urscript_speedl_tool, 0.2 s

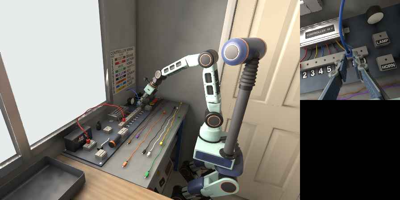R -55 554 1227, -51 83 22, 39 0 92, 16. Base. Camera 678, 1 40 91, 100 -3 0

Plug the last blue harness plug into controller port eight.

speedl(in_tool([-0.010, 0.000, 0.082, 0.02, 0.07, -0.04]), a=5)
rq_move(254)
set_base([0.000, 0.000, 0.00])
